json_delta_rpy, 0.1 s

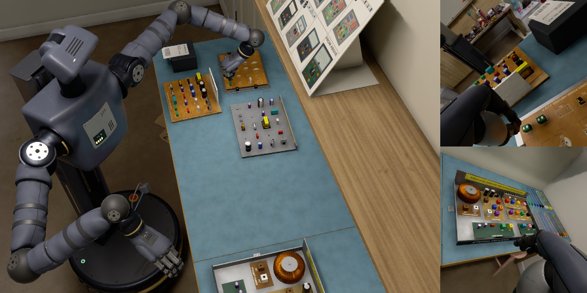R 544 -276 225, 0 0 -100, 100 0 0, 96, tips 15 -12 123, 21 106 124, 4 106 125, -13 107 122, -28 104 102. L 262 613 62, 0 0 -100, 77 64 0, 0, tips 11 -45 123, 17 -51 125, 7 -45 63, -10 -42 56, -22 -42 51. Base. Camera 1069 -729 1486, -35 53 -77, 87 50 -6

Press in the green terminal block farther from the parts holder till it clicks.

{"left": {"position": {"x": -0.1, "y": -0.2, "z": 0.4}, "thumb": {"thumb_x": -1.0, "thumb_y": 5.9, "thumb_z": 4.0}, "index": {"index_x": -0.9, "index_y": -5.3, "index_z": 4.0}, "middle": {"middle_x": 0.0, "middle_y": -0.5, "middle_z": -1.4}, "ring": {"ring_x": -0.1, "ring_y": -0.5, "ring_z": -1.1}, "little": {"little_x": -0.4, "little_y": -0.5, "little_z": -1.4}}}
